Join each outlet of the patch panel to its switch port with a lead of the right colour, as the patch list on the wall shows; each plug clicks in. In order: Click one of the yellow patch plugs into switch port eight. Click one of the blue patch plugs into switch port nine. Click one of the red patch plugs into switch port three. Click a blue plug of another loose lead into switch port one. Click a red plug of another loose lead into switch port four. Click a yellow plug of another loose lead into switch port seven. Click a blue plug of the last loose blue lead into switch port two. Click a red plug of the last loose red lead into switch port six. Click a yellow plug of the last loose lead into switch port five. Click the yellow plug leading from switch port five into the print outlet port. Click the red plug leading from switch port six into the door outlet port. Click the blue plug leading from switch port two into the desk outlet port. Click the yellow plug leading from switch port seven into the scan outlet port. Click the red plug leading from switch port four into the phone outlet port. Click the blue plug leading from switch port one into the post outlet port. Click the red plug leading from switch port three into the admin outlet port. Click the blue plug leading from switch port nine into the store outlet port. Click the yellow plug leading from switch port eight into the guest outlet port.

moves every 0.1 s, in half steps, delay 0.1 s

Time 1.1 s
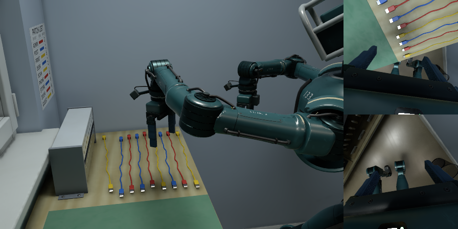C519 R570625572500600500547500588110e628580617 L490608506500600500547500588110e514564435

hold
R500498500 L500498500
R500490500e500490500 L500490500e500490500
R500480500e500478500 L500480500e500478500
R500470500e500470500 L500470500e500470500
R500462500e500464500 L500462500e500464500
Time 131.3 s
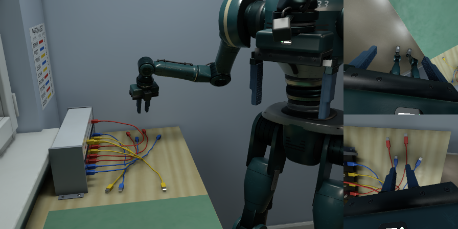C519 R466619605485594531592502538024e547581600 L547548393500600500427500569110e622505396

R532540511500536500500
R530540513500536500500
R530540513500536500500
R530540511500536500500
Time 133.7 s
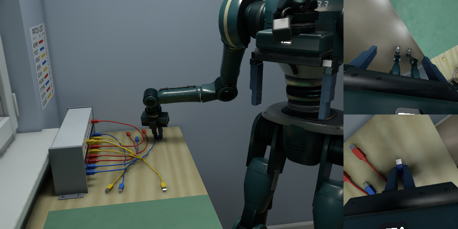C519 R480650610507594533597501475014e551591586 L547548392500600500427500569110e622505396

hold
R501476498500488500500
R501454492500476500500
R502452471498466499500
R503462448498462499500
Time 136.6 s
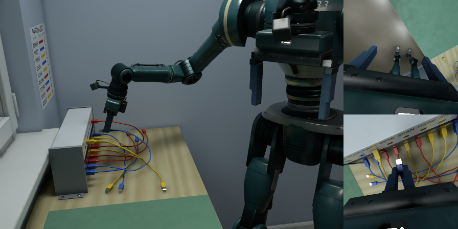C519 R435615547465594498497501600014e515574591 L547548392500600500427500569110e622505396

R484514497499488502500
hold
R502500501500500500500
hold
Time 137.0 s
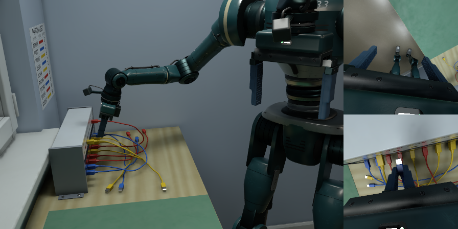C519 R431618546465593495487501599014e513574590 L547548392500600500427500569110e622505396

hold
R492504497
R484506497
R480504495
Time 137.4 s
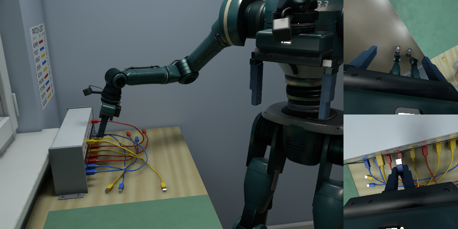C519 R431619546465594495487501599014e512574590 L547548392500600500427500569110e622505396

R482502496
R484500497500498500500
R482502498
R480502497
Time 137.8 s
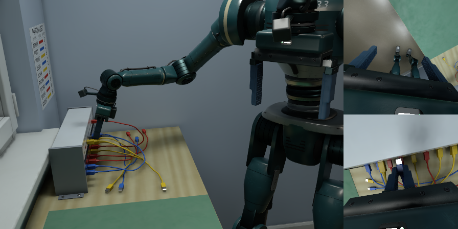C519 R426619545465594495486500599014e510573587 L547548392500600500427500569110e622505396

R479500495
R476500496
R474500495499500502500
R476502496
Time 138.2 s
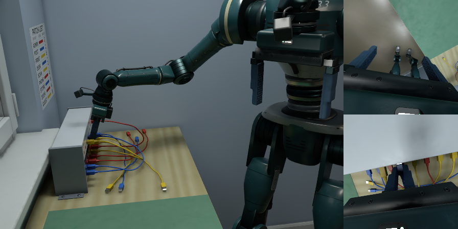C519 R423619545467594495486500599014e507573584 L547548393499600500427500569110e622505396

hold
hold
R482502496
R492502497
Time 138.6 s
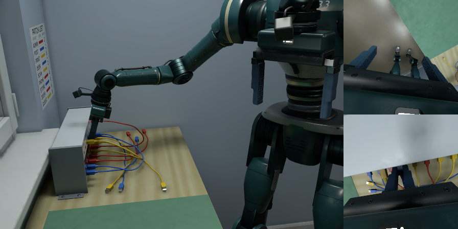C519 R423619545467594496487500599014e506572584 L548548393499600500427500569110e622505396

R501500498
R503500499
hold
hold
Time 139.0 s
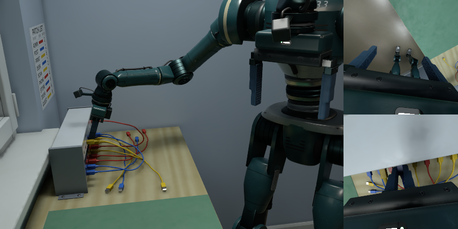C519 R423620545466594495487500599014e507573585 L547549393500600500427500569110e622505396

hold
R501500498500500500510
R501500498500500500509
hold
hold
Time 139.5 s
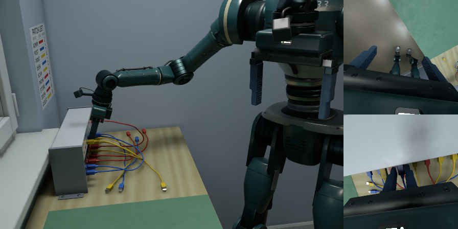C519 R423620544465594495487500599020e507573585 L547548392500600500427500569110e622505396

R504496499
R516478497500494500500
R531458492500488500500
R547464481500476500500
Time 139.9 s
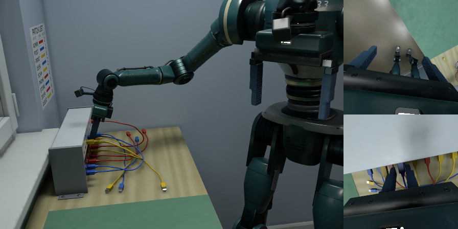C519 R424619544465594495486500599023e508572586 L547548392500600500427500569110e622505396

R557480469500466500500
R562494462501462498500
R560498462501462498500
R560498462498462499500
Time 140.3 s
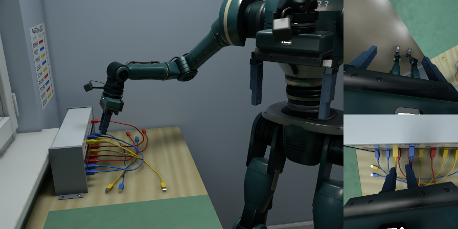C519 R434612539467594489467500594023e512571592 L547548392500600500427500569110e622505396

R561498460498462499500
R560498462500462500500
R560498462500462500500
R562498462498462499500
